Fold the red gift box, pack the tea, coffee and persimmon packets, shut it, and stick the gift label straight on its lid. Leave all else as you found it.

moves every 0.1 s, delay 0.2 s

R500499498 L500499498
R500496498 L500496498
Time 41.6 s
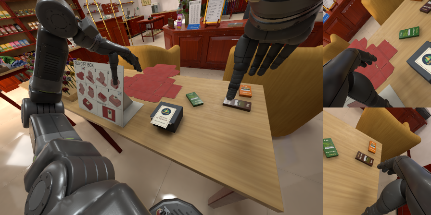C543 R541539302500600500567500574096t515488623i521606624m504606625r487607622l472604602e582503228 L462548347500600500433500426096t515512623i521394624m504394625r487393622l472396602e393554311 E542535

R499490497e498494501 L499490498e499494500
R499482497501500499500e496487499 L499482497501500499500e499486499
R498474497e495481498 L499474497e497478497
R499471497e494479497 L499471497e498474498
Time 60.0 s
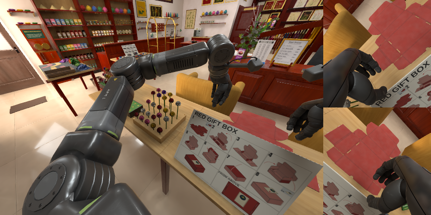C537 R605570303485598485554521582032t516525623i521571625m504573625r488573622l472575609e617533214 L561570344486598485421480442034t516477624i521429625m504427625r488426622l472425609e471535344 E542535

Ri500501500
hold
R499504498t500499500 L498504498
R496514496 L496514495
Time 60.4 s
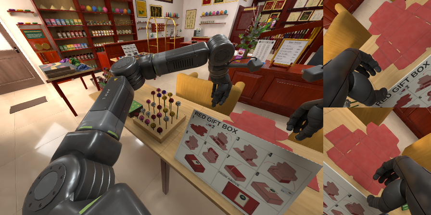C537 R605570303486598485554521582035t515522624i521572625m504572625r488573622l472575609e618534214 L561570344486598485421480442036t515479624i521428625m504428625r488427622l472425609e471536344 E542535

R495523494e504507494 L495523493e493507503
R494526493 L494526493
R494525493 L494525493
R494526493 L494526493
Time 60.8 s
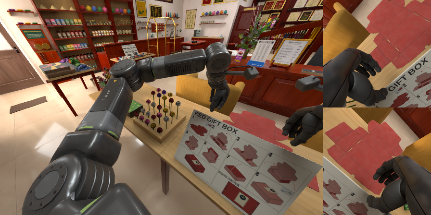C537 R604577302486598485554521582036t515521624i521572625m504573626r488573622l472575609e619536213 L560577343486598485421480442036t515479624i521428625m504428625r488427622l472425609e470538344 E542535

R494526493 L494526493
R494526493 L494526494
R495521494 L495520494
R497510496 L497510497
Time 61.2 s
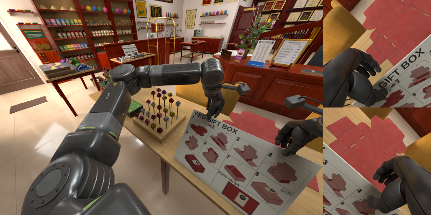C537 R601588299486598485554521582036t515521624i521572625m504573626r488573622l472575609e620540211 L557588341486598485421480442036t515479624i521428625m504428625r488427622l472425609e467542346 E542535

L499502498
hold
hold
hold
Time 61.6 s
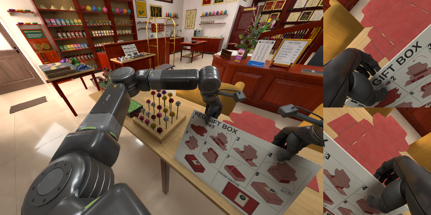C537 R600592298486598485554521582036t515521624i521572625m504573626r488573622l472575609e621543210 L557592340486598485421480442036t515479624i521428625m504428625r488427622l472425609e466545346 E542535

hold
R499498499 L499497498
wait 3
Rt500502500i500499500m500498500r500498500l500498500 Lt500499500i500502500m500501500r500502500l500501500
Rt500505500i500496500m500494500r500495500l500495500 Lt500496500i500505500m500504500r500505500l500504500
Rr500495500l500495500 Lr500505500l500504500
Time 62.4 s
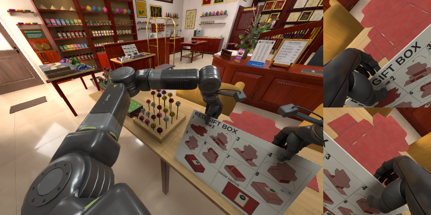C537 R600592298486598485554521582036t515521624i521572625m504573626r488573622l472575609e621543210 L557591339486598485421480442036t515479624i521428625m504428625r488427622l472425609e466544346 E542535

Rt500504500i500496500m500494500r500495500l500495500 Lt500496500i500505500m500504500r500505500l500505500
Rt500504500i500496500m500494500r500495500l500495500 Lt500497500i500505500m500504500r500505500l500505500
Rt500504500i500496500m500494500r500495500l500495500 Lt500497500i500505500m500504500r500505500l500505500
Rt500504500i500495500m500494500r500495500l500495500 Lt499497500i500505500m500504500r500505500l500506500
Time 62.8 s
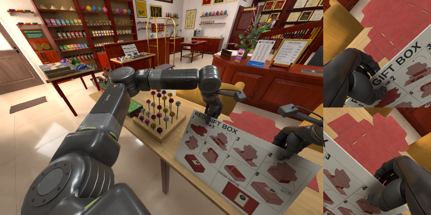C537 R600592298486598485554521582026t515526624i521568625m504567626r488568622l472570609e621542210 L557591339486598485421480442028t515475624i521433625m504432625r488432622l472429609e466544346 E542535

Rt500504500i500495500m500494500r500495500l500495500 Lt499497500i500505500m500504500r500505500l500506500
Rt500504500i500495500m500494500r500495500l500495500 Lt500497500i500505500m500504500r500505500l500506500
Rt500504500i500495500m500494499r500495500l500495500 Lt500496500i500505500m500504500r500505500l500506500
Rt500504500i500495500m500494499r500495500l501495500 Lt500496500i500505500m500504500r500505500l500506500
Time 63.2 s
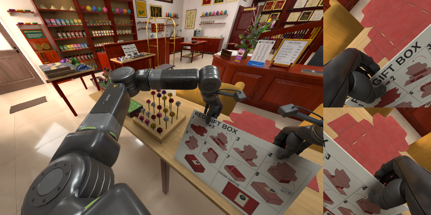C537 R600592298486598485554521582015t515531624i521562625m504559626r488562622l472563609e621542210 L557591339486598485421480442019t515472624i521439625m504437625r488438622l472437609e466544346 E542535

Rt500504500i500495500m500495500r500495500l501495500 Lt500496500i500506500m500504500r500505500l500506500
Rt499500500i500495500r500494500l500495500 Lt500496500i500506500m500505500r500505500l501505500
Rt500499500i500495500l500496500 Lt500496500m500505500r500505500
Rt500504499i500499499r500495500l500495500 Lt500501500m500505500
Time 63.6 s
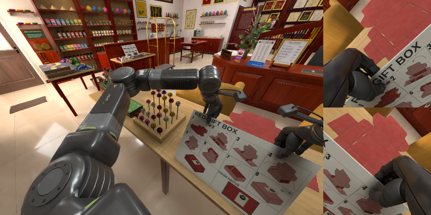C537 R600592298486598485554521582005t515534625i521556625m504552625r488555622l473557609e621543210 L557591339486598485421480442009t515467624i521445626m504442625r488444622l472444610e466544346 E542535

Rt501516495i500494497m500496498r500498500 Lt500501500m500505500
Rt503528489i499489494m500493496r500496500l500496500 Lt501489497i499508497m500501499r500504500l500504500
Rt504533484i499484492m501491494 Lt502475491i499514494m500503497
Rm501490494 Lt504465484i498519491m500505496
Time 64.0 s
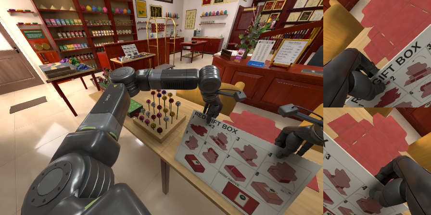C537 R600592298486598485554521582000t515536624i521553625m504550625r488550622l472551609e621543210 L557591339486598485421480442005t515467624i521448626m504448625r488449622l473447610e466544346 E542535

Rt504530485i500483492r501493497l502498499 Lt504468485
Rt504529486l502497499 Li497521490m501505498
R499498499 Lt503470485i497521490r500501499
Rr502495497l500498499
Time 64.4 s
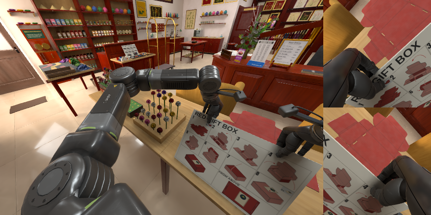C537 R600592298486598484553521582000t515539623i518552624m503550625r487549623l472550610e621543210 L557591339486598485422479442000t516462624i522449626m504450623r487452622l473451610e466544346 E542535

Lr501505497
hold
Rt502530485l500499500
hold
hold
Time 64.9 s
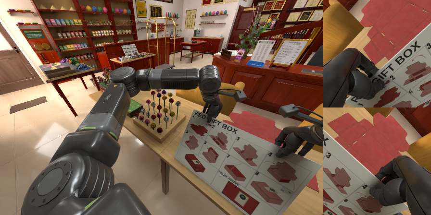C537 R600592298485598484553521582000t516539624i522552624m502549625r488548622l472549609e621543210 L557591339485598484421479442000t515462624i521449626m505450623r487453621l473451610e466544346 E542535

hold
R499491500t501529486m503490495 L499491498
R499481500 L499482498
R498468500e496483501 L500468499e501483496
R498459499 L500459499
R498450499i498485493m499491495l501499500 L500450498
